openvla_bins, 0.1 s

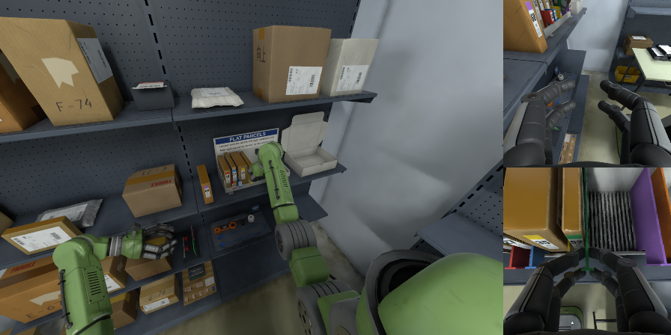R 25 44 862, -19 39 90, 93 -21 30, 0, tips 18 -7 146, 18 7 146, -18 11 146, -18 -10 146. L -306 273 639, 79 12 60, 47 52 -72, 36, tips 18 26 147, 18 -26 146, -18 -26 146, -18 26 146. Base. Head -22 35. Camera 1654, 0 -82 -58

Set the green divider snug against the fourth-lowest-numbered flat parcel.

128 130 129 127 128 128 0 128 126 130 128 130 130 128 130 130 128 126 130 128 128 128 128 128 128 74 128 128 128 128 128 128 128 128 128 128 128 128 128 128 128 128 128
